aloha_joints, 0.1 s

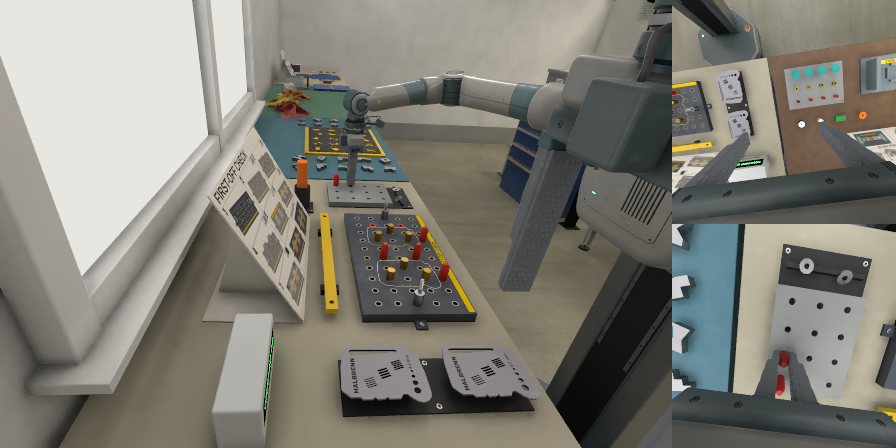R joints 90 68 -97 87 -89 82 -162, 589 -551 22, 0 0 -100, 0 100 0, 17. L joints 123 58 -101 92 108 -107 35, 570 429 313, 0 0 -100, 0 100 0, 128. Torso joints 687. Base. Camera 746 581 485, -9 -87 -49, -100 7 6
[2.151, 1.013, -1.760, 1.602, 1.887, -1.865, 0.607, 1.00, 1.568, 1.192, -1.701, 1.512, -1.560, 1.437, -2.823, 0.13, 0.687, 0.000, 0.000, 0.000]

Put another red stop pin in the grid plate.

[2.151, 1.014, -1.760, 1.602, 1.887, -1.865, 0.607, 1.00, 1.598, 1.196, -1.686, 1.520, -1.553, 1.480, -2.820, 0.00, 0.687, 0.000, 0.000, 0.000]
